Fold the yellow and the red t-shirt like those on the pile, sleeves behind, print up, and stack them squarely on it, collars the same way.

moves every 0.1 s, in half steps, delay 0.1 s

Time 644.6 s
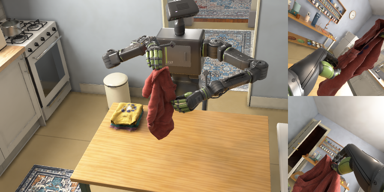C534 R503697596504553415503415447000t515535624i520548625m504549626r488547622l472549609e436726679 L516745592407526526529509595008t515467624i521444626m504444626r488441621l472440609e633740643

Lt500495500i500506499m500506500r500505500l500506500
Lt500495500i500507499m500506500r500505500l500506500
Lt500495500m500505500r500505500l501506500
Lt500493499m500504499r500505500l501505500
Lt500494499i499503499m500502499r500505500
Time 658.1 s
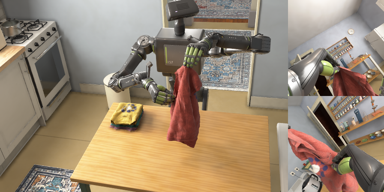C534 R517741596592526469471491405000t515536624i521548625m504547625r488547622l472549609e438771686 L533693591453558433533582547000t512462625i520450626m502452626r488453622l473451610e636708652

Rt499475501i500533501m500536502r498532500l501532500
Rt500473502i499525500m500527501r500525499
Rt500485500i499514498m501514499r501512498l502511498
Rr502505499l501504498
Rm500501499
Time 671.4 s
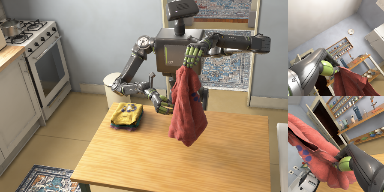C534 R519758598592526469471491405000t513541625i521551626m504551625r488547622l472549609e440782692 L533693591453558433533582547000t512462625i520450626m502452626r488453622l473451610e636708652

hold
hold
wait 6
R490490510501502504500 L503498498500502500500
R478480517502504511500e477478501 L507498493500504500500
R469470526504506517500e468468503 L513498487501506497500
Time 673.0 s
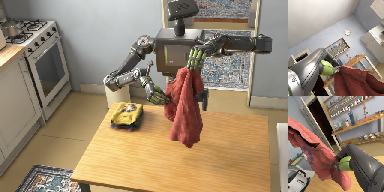C534 R509750607582544463464489407000t513541625i521551626m504551625r488547622l472549609e430772693 L537695586449561439539580546000t512462625i520450626m502452626r488453622l473451610e639710653

R473460538506508523500 L505504487503508498500
R477462537506510523500 L500506490502510496500e499492503
R480462535506512520500 L499506491502510496500
R482462534507512517500 L497506492503512498500
R484462537508514516500 L494510495503514498500
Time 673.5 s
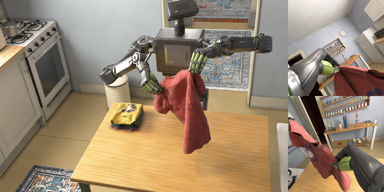C534 R501740616567562459458487410000t513541625i521551626m504551625r488547622l472549609e425759691 L538697582446564445545577545000t512462625i520450626m502452626r488453622l473451610e639709654

R484460537508516516500 L491514494502514496500
R487458538510516515500 L488516493502514496500
R490458538510516515500 L485516496501514497500
R493460539510516515500e512432482 L482516498501514497500e493510490
R494462538510516515500e509424489 L481518501502516496500e493504493
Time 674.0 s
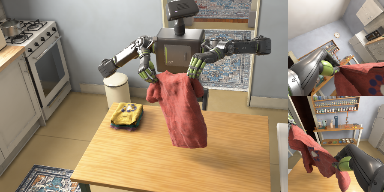C534 R497730626550574456447487416000t513541625i521551626m504551625r488547622l472549609e426743686 L535701580441567455553574541000t512461625i520450626m502452626r488453622l473451610e637711651

R494462538510518515500e509418496 L479520502502516496500i499518492e480520475
R497466538510518515500e512416499 L476518500502514496500e481534472
R500470536511518512500e516420501 L474518501503514498500e476528473
R505472535510518510500e519422504 L471516503502516499500e476522475
R507474539510518508500e521420510 L465516505501518497500e469518475
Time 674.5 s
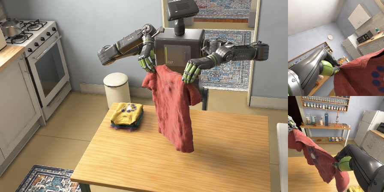C534 R495722635532584457435487425000t513541625i521551626m504551625r488547622l472549609e430721685 L529707579438570465561571535000t513461625i521450625m502452626r488453622l473451610e633716646

R508476540512520504500e520414523 L457514508501518497500
R509478542511522502500e521410534 L445514511501518497500
R509478542511522502500e523416537 L437512514501518497500
R508482540511520502500e526426535 L434512516501518494500
R508484536511520502500e528434534 L432510515501518494500
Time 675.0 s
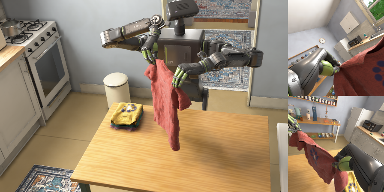C534 R497716646520590461422490439000t514541625i521551626m504551625r488547622l472549609e436698692 L516713581435572477568569524000t513461625i521451625m502452626r488453622l473451610e622720638

R508490529510520500500e528448527 L435506515501518497500
R509496523509518499500e525460519 L439504517501516497500
R511498519506516498500e523470513 L442502518501514497500
R512498518505516497500e523476509 L440502519499514498500
R516500516505514497500e525480505 L440500519499514498500
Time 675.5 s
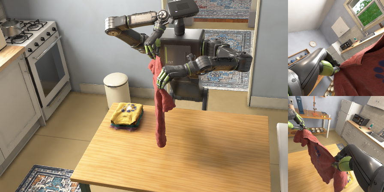C534 R500714653513593465412495453000t514541625i521551626m504551625r488547622l472549609e443684699 L499715586435575489574566513000t512461625i521451625m502452626r488453622l473451610e606721632

R518502512505512497500e524482503 L445500518501514497500
R514504507505510497500e519484504 L452500515501512497500
R509502503502508496500e515486504 L466498511500508500500
R505500504e507494503 L483496507
R502498503500502500500
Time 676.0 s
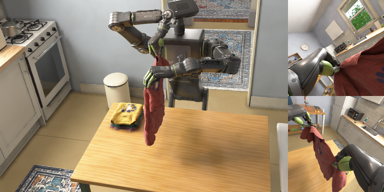C534 R503716655512594468407499464000t514541625i521552626m504551625r488547622l472549609e449678701 L485716590436577497576564504000t512461625i521451625m502452626r488453622l473451610e592721630

hold
hold
hold
hold
hold
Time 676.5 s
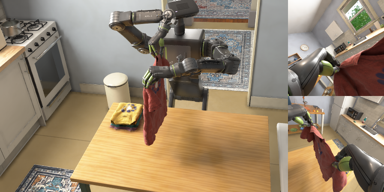C534 R504715655512594468407499464000t514541625i521552626m504551625r488547622l472549609e450678701 L484716590436576497576564504000t512461625i521451625m502452626r488453622l473451610e592721630

hold
L502498503
hold
hold
L499498503
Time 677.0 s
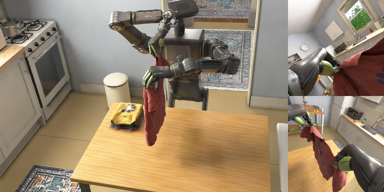C534 R504716655512594468407499464000t514541625i521552626m504551625r488547622l472549609e450678701 L485716590436576497576564504000t512461625i521451625m502452626r488453622l473451610e592721630

hold
hold
hold
hold
hold
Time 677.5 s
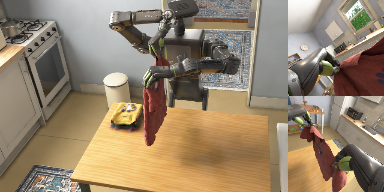C534 R504716655512594468407500464000t514541625i521552626m504551625r488547622l472549609e450678701 L484716590436576497576564504000t512461625i521451625m502452626r488453622l473451610e592721630

hold
R499498503 L499498503 B500501499
R497498502 L498498501 B499502499
R495498503500498500500 L498498501 B499503498
R495498503 L498496504 B499504498
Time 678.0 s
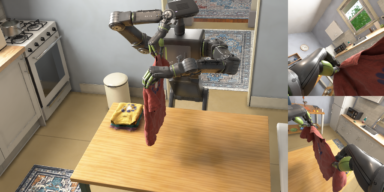C534 R503716655512594468407500464000t514541625i521552626m504551625r488547622l472549609e450678701 L484716590436576497576564504000t512461625i521451625m502452626r488453622l473451610e592721630

R494498502 L497496502500498500500 B499505497
R493498500 L496498501 B499506496
R493498500500498500500 L496498501500498500500 B499507495
R491498501 L494498499 B498508495
R489498502500498500500 L494498499500498500500 B498509495
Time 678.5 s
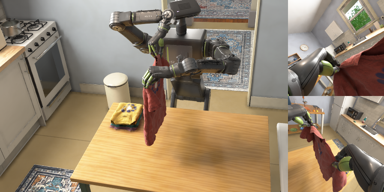C534 R503716655512594468407500464000t514541625i521552626m504551625r488547622l472549609e450679702 L484716590436577497576564504000t512461625i521451625m502452626r488453622l473451610e593721629

R488498503500498500500 L494496502 B498510494
R488498501500496500500 L494496502498496501500 B497510494
R486498500 L492498498 B497511493
R485498503500498500500 L492498498500498500500 B497512493
R484498501500498500500 L490498500500498500500 B497513492
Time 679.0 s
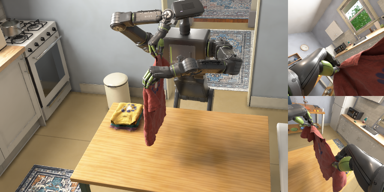C534 R504716655512594468407500464000t514541625i521552626m504551625r488547622l472549609e451681706 L484716590435576497576565504000t512461625i521451625m502452626r488453622l473451610e594720628

R484498499500496500500 L493498497500496500500 B497513492
R483498500 L492498498500496500500 B497514492
R481498501500496500500 L490498500500496500500 B497514491
R481498501 L490498500500496500500 B497514491
R481498501498496501500 L489498498500496500500 B497515491
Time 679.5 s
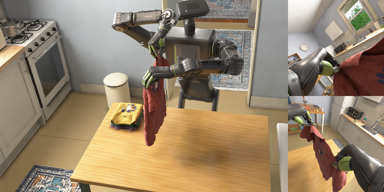C534 R504716655512594469407500464000t514541625i521552626m504551625r488547622l472549609e453684710 L484716590436576497576564504000t512461625i521451625m502452626r488453622l473451610e596720626

R481498501 L488498496500496500500 B497516491
R483498500500496500500 L491498497500496500500 B497516490
R482498498500496500500 L491498497500496500500 B496516490
R480498499500496500500 L489498498498496501500 B496516490
R479496502500496500500 L490496500498496501500 B496516490
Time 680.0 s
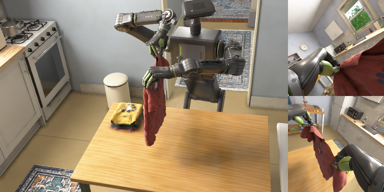C534 R504716655512594468407500464000t514541625i521552626m504551625r488547622l472549609e456687715 L484716589436577497576564504000t512461625i521451625m502452626r488453622l473451610e597719623

R481496501500496500500 L492496498500496500500 B496516490
R480498499500496500500 L489498498500496500500 B496517490
R480500499 L488498496500496500500 B497517489
R482498498498496501500 L489498495500496500500 B497516490
R480498499 L489498498500496500500 B496516490
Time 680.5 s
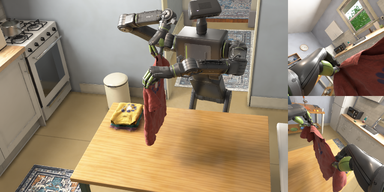C534 R504716655512594468407500464000t514541625i521552626m504551625r488547622l472549609e460690720 L484716590436576497576564504000t512461625i521451625m502452626r488453622l473451610e599718621

R481498501500496500500 L490498500500496500500 B496516490
R482496502500496500500 L492496498498496501500 B497516490
R481496501500496500500 L491496497498496501500 B497515491
R482500498 L491498497500496500500 B497515491
R482500498500498500500 L491498497500496500500 B497515491
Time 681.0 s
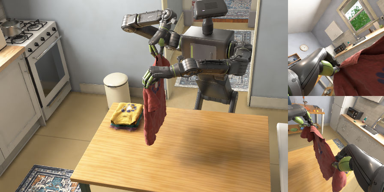C534 R504715655512594468407500464000t514541625i521552626m504551625r488547622l472549609e465694726 L484716590436576497576565503000t512461625i521451625m502452626r488453622l473451610e600718620

R484498499500496500500 L492498498500496500500 B497514491
R487496499 L496498498 B496513492
R485496503498498501500 L494498499500496500500 B497513492
R487498502498498501500 L493498500 B497512492
R487498499500496500500 L493496497500498500500 B497511493
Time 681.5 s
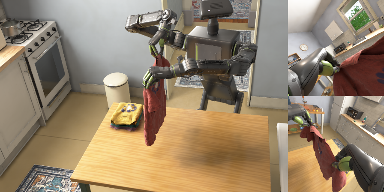C534 R504715655512594468406500465000t514541625i521552626m504551625r488547622l472549609e471697730 L485716590436577497577564504000t512461625i521451625m502452626r488453622l473451610e601717618

R487498499e497504509 L493500497500498500500 B497511494
R490498500500498500500 L494498499498498501500 B498510494
R493498500 L497498499498496501500 B498509494
R491498501500498500500 L497498499 B498509494
R493498500 L497498499500498500500 B499508495
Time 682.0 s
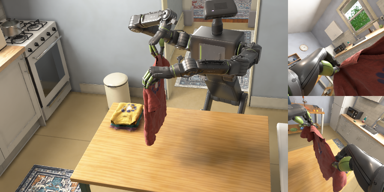C534 R504716655512594468406500465000t514541625i521552626m504551625r488547622l472549609e475698734 L484716590436576497576564503000t512461625i521451625m502452626r488453622l473451610e601717618

R494496499500498500500 B499507496
R496498501 L499498498 B499505497
R497498502 L500496500500498500500 B499505497
L499496503 B499504497
R501496502 B499503498
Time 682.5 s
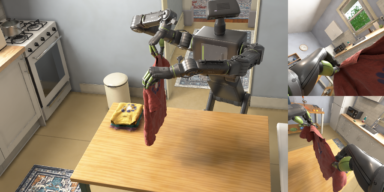C534 R504716655512594468406501465000t514541625i521552626m504551625r488547622l472549609e478700735 L484716590436577497577564503000t512461625i521451625m502452626r488453622l473451610e601717618

R501496502499498503500
R500498500 L503498501
R502498499500500500500
R503498501
R504498502
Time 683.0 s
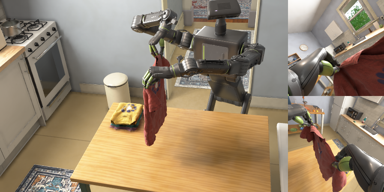C534 R504716655512594468406500465000t514541625i521552626m504551625r488547622l472549609e479700736 L484716590436577497577564503000t512461625i521451625m502452626r488453622l473451610e601717618

hold
hold
hold
hold
hold
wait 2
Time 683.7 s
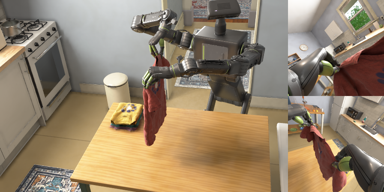C534 R504716655512594468406500465000t514541625i521552626m504551625r488547622l472549609e479700736 L484716590436577497577564503000t512461625i521451625m502452626r488453622l473451610e601717618

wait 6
R488506503 L489506502
R471516508 L475516505
R461530510 L461530507
R462540509500498500500 L462538504500498500500
R478546503 L479546502
